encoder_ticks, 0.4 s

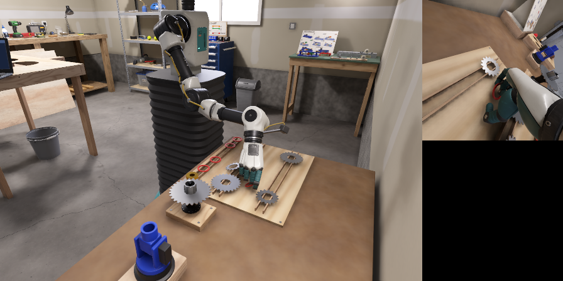R joints 32 12 59 -23 -73 67, 558 -434 794, 0 0 -100, 38 -93 0, 30, tips 16 16 107, 16 79 108, 6 43 74, -10 40 66, -21 39 60. Torso joints 359. Base. Camera 786 -1106 1300, -46 77 -44, 86 51 0
2414,2187,2719,1785,1215,2806,30,16,16,107,16,79,108,6,43,74,-10,40,66,-21,39,60,359,0,0,2048

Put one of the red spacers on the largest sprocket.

2407,2191,2746,1792,1197,2797,30,15,15,107,16,79,107,6,43,74,-10,40,66,-21,39,60,359,0,0,2048
